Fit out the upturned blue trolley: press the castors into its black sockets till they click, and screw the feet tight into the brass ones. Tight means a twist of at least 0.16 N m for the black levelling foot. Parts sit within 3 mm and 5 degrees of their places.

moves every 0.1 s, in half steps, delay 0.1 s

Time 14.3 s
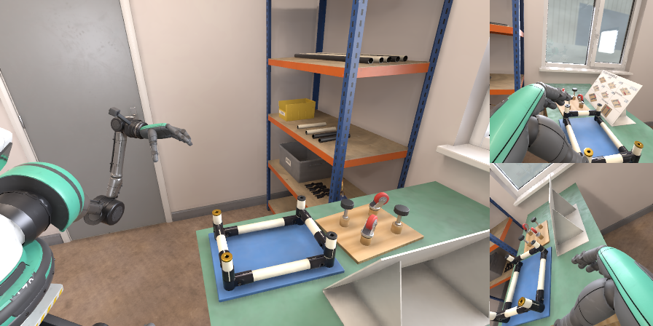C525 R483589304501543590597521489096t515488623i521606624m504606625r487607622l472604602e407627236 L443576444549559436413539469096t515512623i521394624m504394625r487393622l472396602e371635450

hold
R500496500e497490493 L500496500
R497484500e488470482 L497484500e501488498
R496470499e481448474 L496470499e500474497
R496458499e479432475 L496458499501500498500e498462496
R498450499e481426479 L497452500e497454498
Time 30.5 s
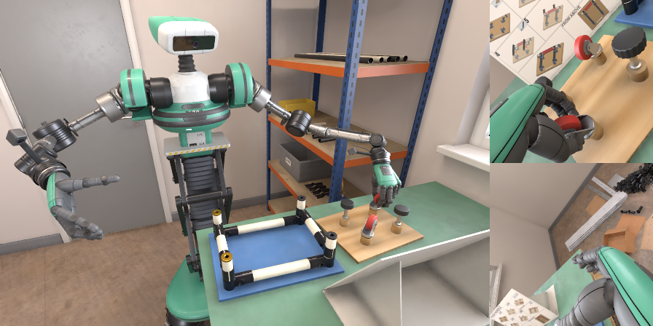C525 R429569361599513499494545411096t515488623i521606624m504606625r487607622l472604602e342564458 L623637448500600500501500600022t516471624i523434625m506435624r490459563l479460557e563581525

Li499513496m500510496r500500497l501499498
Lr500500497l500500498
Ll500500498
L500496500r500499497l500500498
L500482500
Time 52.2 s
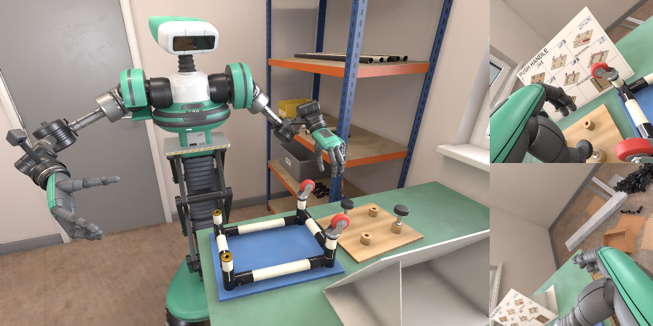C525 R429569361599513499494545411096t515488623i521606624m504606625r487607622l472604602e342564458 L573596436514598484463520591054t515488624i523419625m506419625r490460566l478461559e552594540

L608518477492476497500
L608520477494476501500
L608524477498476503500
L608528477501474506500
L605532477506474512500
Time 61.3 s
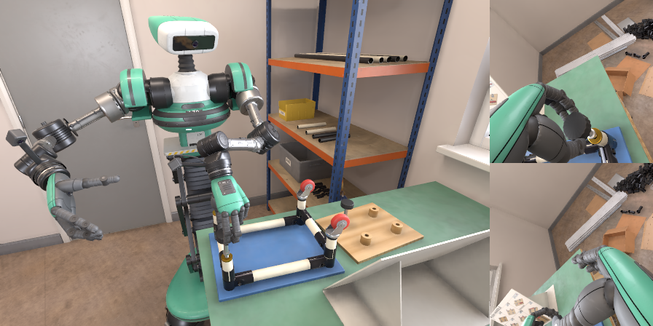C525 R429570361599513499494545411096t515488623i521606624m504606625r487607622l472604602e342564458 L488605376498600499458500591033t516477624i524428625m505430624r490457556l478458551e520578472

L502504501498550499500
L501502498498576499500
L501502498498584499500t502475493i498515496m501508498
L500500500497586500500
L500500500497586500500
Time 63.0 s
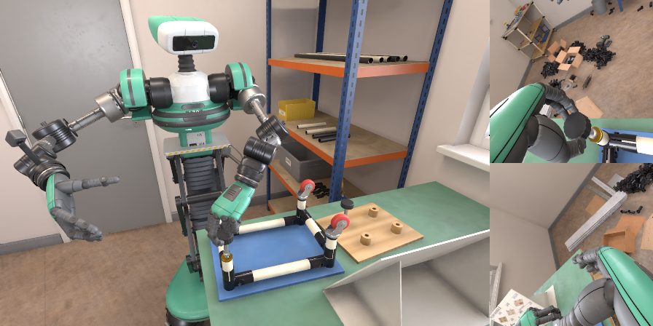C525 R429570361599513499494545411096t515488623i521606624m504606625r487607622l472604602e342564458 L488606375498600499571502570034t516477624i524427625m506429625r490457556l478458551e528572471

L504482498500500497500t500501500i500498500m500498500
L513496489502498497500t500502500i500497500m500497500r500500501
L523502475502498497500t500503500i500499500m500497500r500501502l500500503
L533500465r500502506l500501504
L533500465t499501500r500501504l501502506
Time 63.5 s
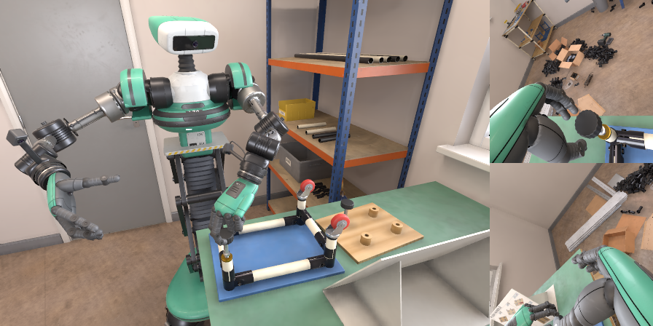C525 R429570361599513499494545411096t515488623i521606624m504606625r487607622l472604602e342564458 L492603372500600500571500571039t516480624i524425626m506426625r490458557l478458552e527568469

L522498479r500501506l500501503
Lr500501505
Ll500500502
Lr500500502
Lr500500501
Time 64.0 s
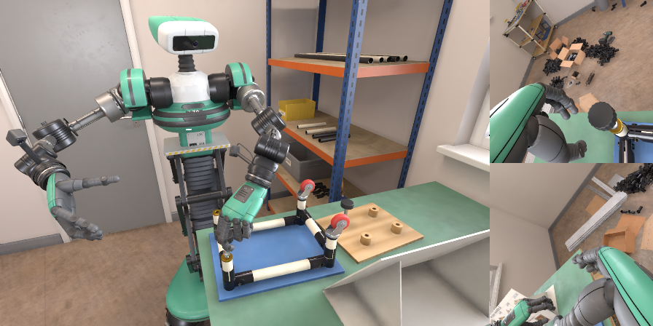C525 R429569361599513499494545411096t515488623i521606624m504606625r487607622l472604602e342564458 L495602368500600500571501571040t515481624i524425626m506426625r490460565l478460557e524563466

L501500498
L493504517l501501501
L477510555501502498500
L458514578e549564548
L430508570e526548536
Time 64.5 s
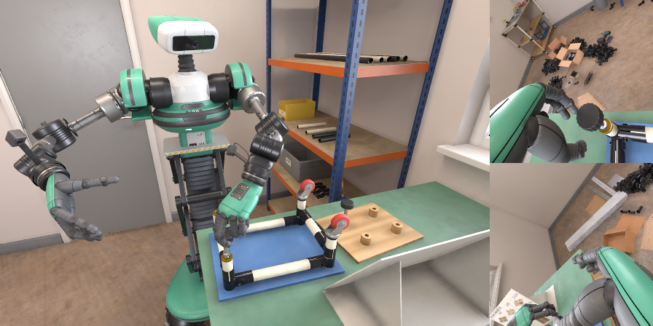C525 R429570361599513499494545411096t515488623i521606624m504606625r487607622l472604602e342564458 L493603374501600499571500571042t515481624i523421626m506426625r490460566l479461559e527568469

L429510537i500509499
L472508477m501507499
L526498430i500501500m501502500
L570498430
L575500461
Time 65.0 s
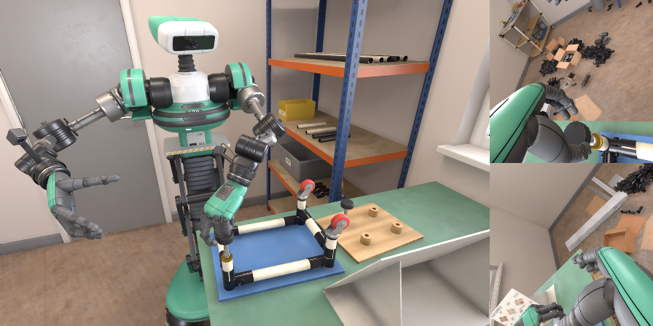C525 R429569362599513499494545411096t515488623i521606624m504606625r487607622l472604602e342564458 L487604373501600501571499570046t519488625i524426625m507426625r490460566l479461559e525569469

L532500518t497495500
L483500564
L439500574
L417502556t501500500
L454502499i500508499m500507499
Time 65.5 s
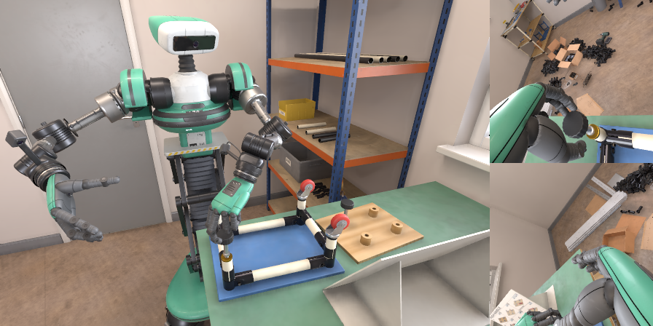C525 R429570361599513499494545411096t515488623i521606624m504606625r487607622l472604602e342564458 L486605380500600499571500570043t514480624i524423626m506420626r490460566l479461559e530573473

L512498439i500502500
L562498424i499500500m500501500
L580500447t497498500i500499500
L547502499t494493499m500499500
L497500555t498498500
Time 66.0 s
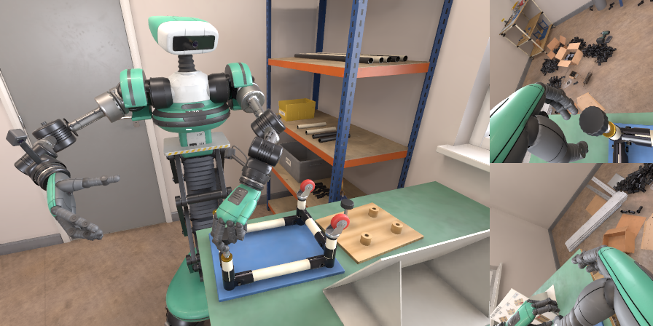C525 R429570361599513499494545411096t515488623i521606624m504606625r487607622l472604602e342564458 L494605370500600501571499570040t516482625i524426625m507426625r490460566l479461559e524565467

L450500577e544556544
L418500566t501500500
L441500517i500511499
L495498452i500503500m501506499
L549498422m500502500
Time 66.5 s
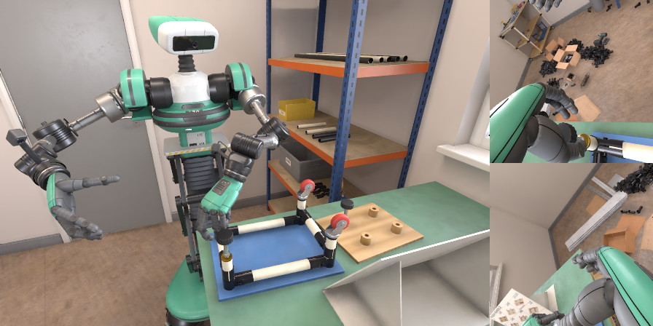C525 R429569362599513499494545411096t515488623i521606624m504606625r487607622l472604602e342564458 L483605380501600500571500570040t515480624i524426625m506425625r490460566l479461559e529574473

L580500434i500499500
L562502483t494493499i500499500m500499500
L510500541t498497500
L463502575
L427498571
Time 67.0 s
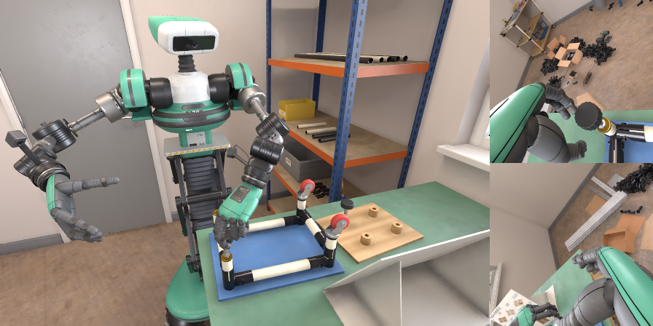C525 R429570361599513499494545411096t515488623i521606624m504606625r487607622l472604602e342564458 L493605375500600500571500570043t515480624i523420626m506425625r490460566l479461559e528569469

L430502536t500501500i501510500m500501500
L477500471t500501500i500505500m501507499
L533498427i500501500m500502500
L574498428
L572500465t495494499
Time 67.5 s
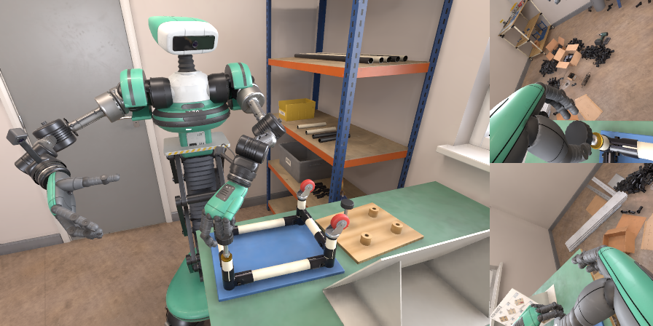C525 R429569362599513499494545411096t515488623i521606624m504606625r487607622l472604602e342564458 L487605373501600501571499570046t518487625i524427626m507426625r490460566l479461559e525570469

L526500526
L477500570e553554546
L435500574
L419502550
L461502492i500507499
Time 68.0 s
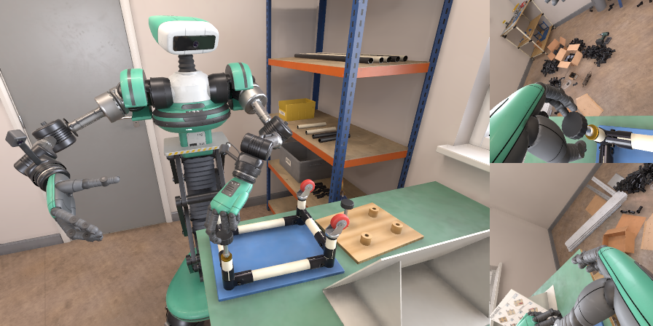C525 R429570361599513499494545411096t515488623i521606624m504606625r487607622l472604602e342564458 L486605380500600499571500570043t515481624i524423626m506421626r490460566l479461559e531573473

L517498436i500501500m500503499
L565498424m500501499
L578500450
L541502508t498494500m500499500
L492500559t500498500
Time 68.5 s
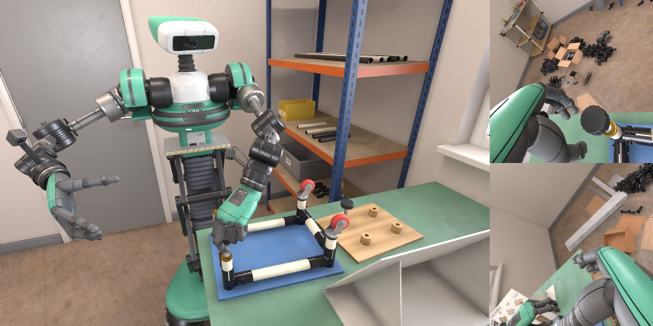C525 R429570361599513499494545411096t515488623i521606624m504606625r487607622l472604602e342564458 L494605370500600501571499570040t515481624i524426626m506426625r490460566l479461559e524565467

L445500576
L417500564
L446502510t500501500i500510499
L500498446i500503499m500505499
L553498423i500501500m500501500
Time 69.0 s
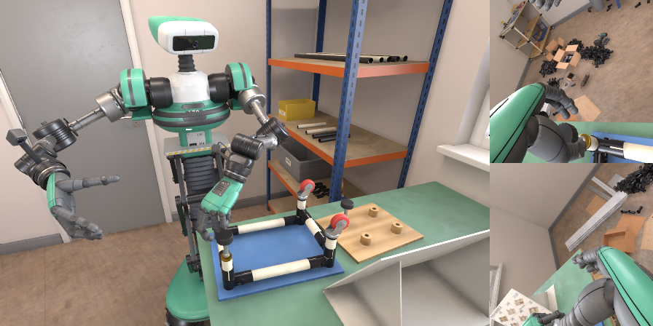C525 R429569362599513499494545411096t515488623i521606624m504606625r487607622l472604602e342564458 L483605379501600500571500570040t515480624i524426625m506425625r490460566l479461559e529574473

L582500438i500499500
L567500462t495492499
L531500485t499497500
hold
hold
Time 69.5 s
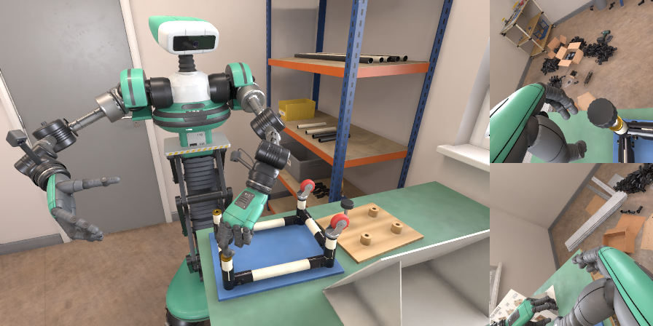C525 R429570361599513499494545411096t515488623i521606624m504606625r487607622l472604602e342564458 L496606368500600501571499570040t515481624i524426625m506425625r490460566l479461559e523563465

hold
L502500501
L496500512
L483500544
L466500574e557560548
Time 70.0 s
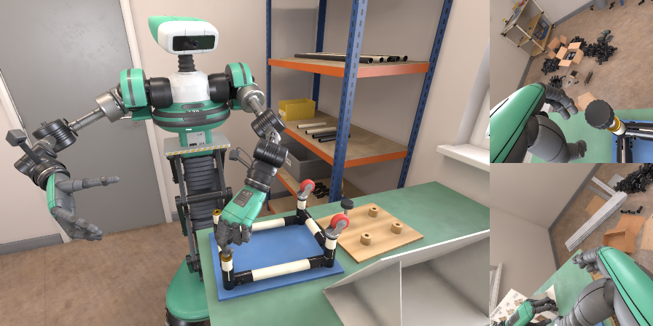C525 R429570361599513499494545411096t515488623i521606624m504606625r487607622l472604602e342564458 L494605370501600500571500570040t515480624i524426625m506425625r490460566l479461559e524564466

L441502576
L419504558
L450504504i500509499m501507499
L505496442i500502500
L558496423m500501500
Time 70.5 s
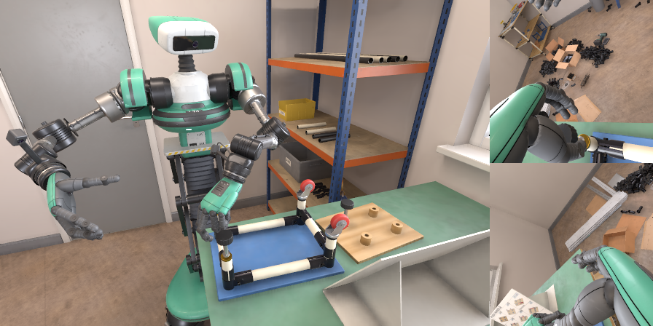C525 R429569362599513499494545411096t515488623i521606624m504606625r487607622l472604602e342564458 L482606379501600500571500570039t515480624i524427625m506425625r490460566l479461559e529574473

L581500442i500499500
L552502496t495492499i500499500
L499500553t499498500
L450500577
L419500568
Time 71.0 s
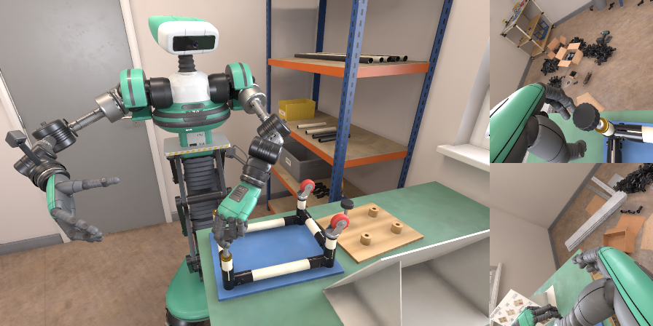C525 R429570361599513499494545411096t515488623i521606624m504606625r487607622l472604602e342564458 L489605378500600499571500571046t515480624i524418626m505421626r490460566l479461559e530573473

L443502518i500510500
L495500452i500503500m501505499
L548498423i500501500m500501500
L580500434i500499500
L562500483t495493499
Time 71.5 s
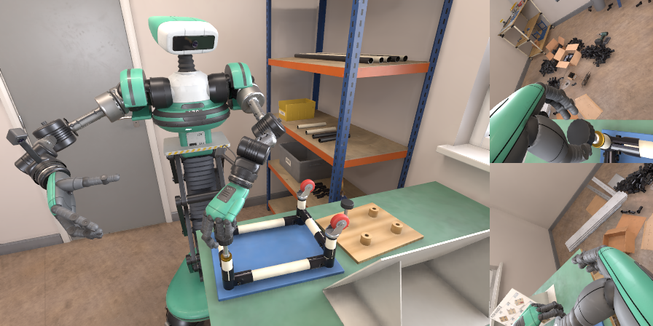C525 R429569362599513499494545411096t515488623i521606624m504606625r487607622l472604602e342564458 L488606373501600501571499570044t517485625i524427625m506426625r490460566l479461559e525569469

L510500544
L460500577e549558548
L421500572e521542532
L432502530i501510499
L484500464m501507498
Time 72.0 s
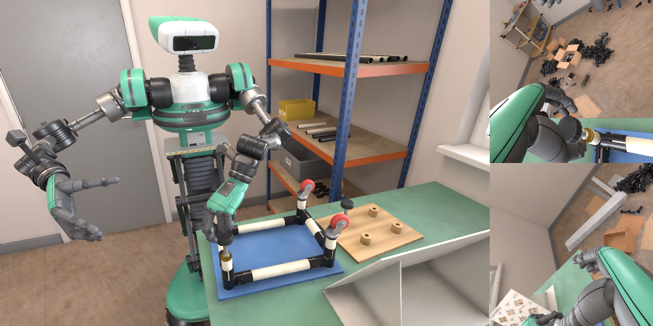C525 R429570361599513499494545411096t515488623i521606624m504606625r487607622l472604602e342564458 L483606382500600500571500570041t515480624i524424626m506423626r490460566l479461559e531574474

L539498425t500501500i500501500m500501500
L577500430
L575500453t495494499i500499500
L541500480t498496500
hold
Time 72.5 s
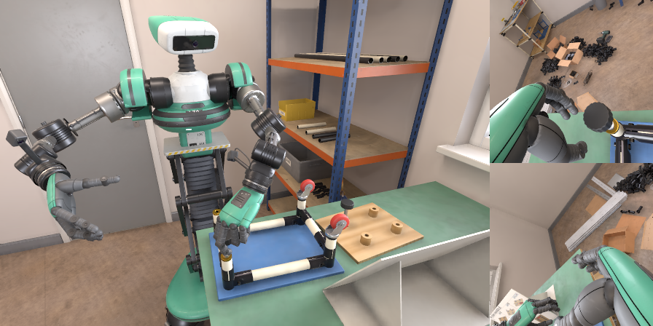C525 R429570361599513499494545411096t515488623i521606624m504606625r487607622l472604602e342564458 L495606369500600501571499570041t515481624i524426625m506426626r490460566l479461559e524564466

hold
hold
hold
hold
L502502497
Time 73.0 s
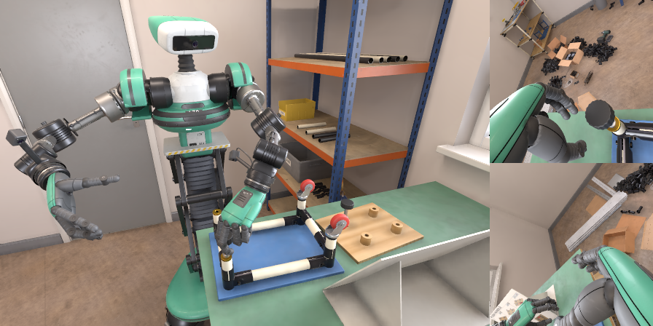C525 R429569361599513499494545411096t515488623i521606624m504606625r487607622l472604602e342564458 L495606369500600500571500570040t515480624i524426625m506426626r490460566l479461559e524564466

hold
L500498500
hold
hold
L487500535
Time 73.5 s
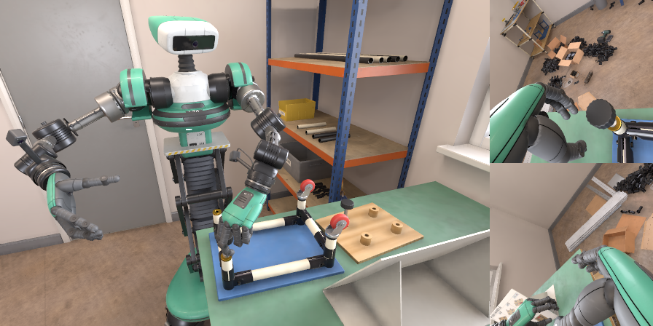C525 R429569361599513499494545411096t515488623i521606624m504606625r487607622l472604602e342564458 L495606369500600500571500570040t515480624i524426625m506426626r490460566l479461559e523564466

L471500571
L446504579
L420502563
L441504517i500511500
L494500454i500503500m501506499
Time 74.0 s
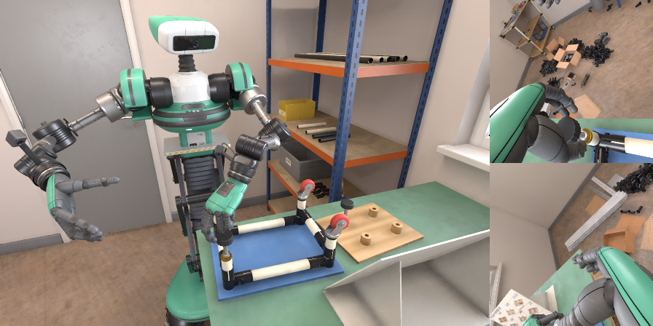C525 R429570361599513500494545411096t515488623i521606624m504606625r487607622l472604602e342564458 L483606382501600500571500570041t515480624i524425625m506423626r490460566l479461559e530575474

L548496423m500501499
L580498437i500499500
L562500483
L510502544
L458500576e551558546
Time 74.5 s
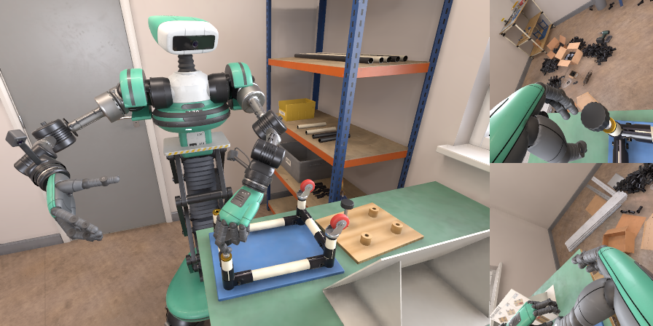C525 R429570361599513499494545411096t515488623i521606624m504606625r487607622l472604602e342564458 L494606372500600501571499570040t515481625i524426625m506426625r490460566l479461559e525566467

L424500571
L433502531i501510499
L483500466m501507500
L520498438500498500500t500503500i500498500m501499500
L527502465500494500500i500496500m500497500
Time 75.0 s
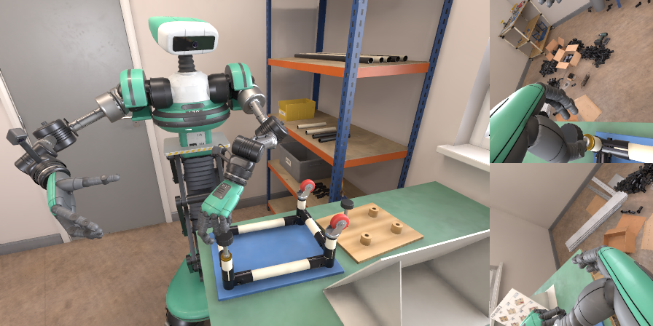C525 R429569362599513499494545411096t515488623i521606624m504606625r487607622l472604602e342564458 L484606377501600500571499570042t517483625i524427625m506426625r490460566l479461559e528573471

L522504496500492500500m500497500
L518504513499492502500t496495499
L511502513500472500500
L506502509500434500500t500499500
L499500504500404500500
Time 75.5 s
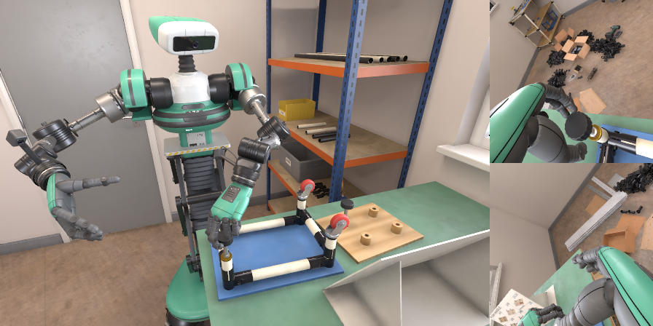C525 R429570361599513499494545411096t515488623i521606624m504606625r487607622l472604602e342564458 L488607376501600501558499581045t514483624i524423625m506423625r490460566l479461559e529573472

L496500502500394500500
L496500499500392500500
L497500498498392499500
L498500499498416499500t500495500i500505500m500506500
L497498500500458500500t500490500i500511500m500511500
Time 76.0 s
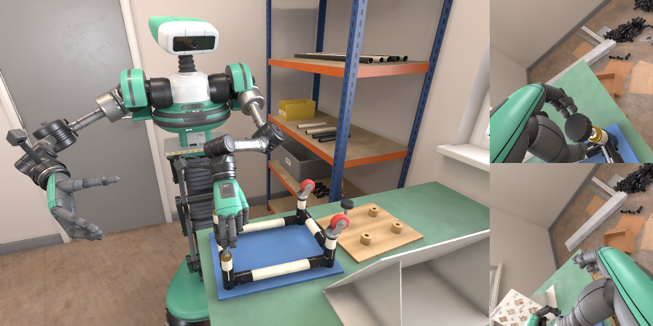C525 R429570361599513499494545411096t515488623i521606624m504606625r487607622l472604602e342564458 L488607376500600500469500595045t515483624i524423625m506423625r490460566l479461559e524578473

L500500500501492498500t501494499i500502500m500502499
L502500501501504498500t502483496i499505499m500505498r500499498l500500498
L502500501t504468490i498512497m499511495r500500497
L501498498500502500500t504461485i498518495m499517494l501500497
Li498519495r500500497
